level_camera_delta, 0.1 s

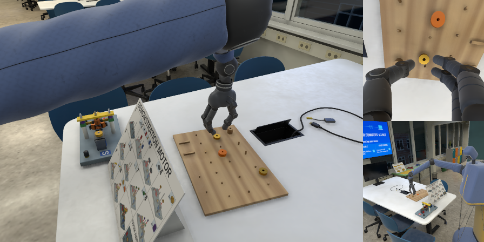R 148 579 812, -3 100 -1, -94 -3 -34, 37, tips 0 -30 177, 15 29 178, -15 29 178. Base. Camera 650, 0 56 83, 100 1 0

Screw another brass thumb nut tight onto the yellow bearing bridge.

R499501500500497500501t500500500i500500500m500500500 B500500500
